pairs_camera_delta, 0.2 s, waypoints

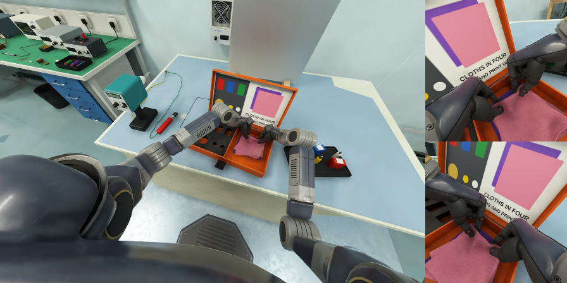R 239 -7 712, -35 48 80, 18 -81 56, 0, tips 15 37 125, 18 52 126, 6 45 63, -10 43 56, -22 42 51. L 179 -32 729, 28 72 63, -63 63 -45, 0, tips 16 -36 125, 17 -51 126, 7 -45 62, -10 -43 56, -22 -42 51. Base. Camera 616, 0 -58 -82

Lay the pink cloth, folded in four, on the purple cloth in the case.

R: position x=+0 y=+0 z=+0 thumb thumb_x=+1 thumb_y=+9 thumb_z=-3 index index_x=+0 index_y=-8 index_z=-3 middle middle_x=+0 middle_y=+0 middle_z=+1 ring ring_x=+0 ring_y=-1 ring_z=+1 little little_x=+0 little_y=+0 little_z=+1 | L: position x=+0 y=+0 z=+0 thumb thumb_x=+1 thumb_y=-16 thumb_z=-6 index index_x=+3 index_y=+16 index_z=-7 middle middle_x=+0 middle_y=+0 middle_z=+1 ring ring_x=+0 ring_y=+0 ring_z=+1 little little_x=+0 little_y=+0 little_z=+1 | base forward=+0 left=+0 turn_left=+0.0
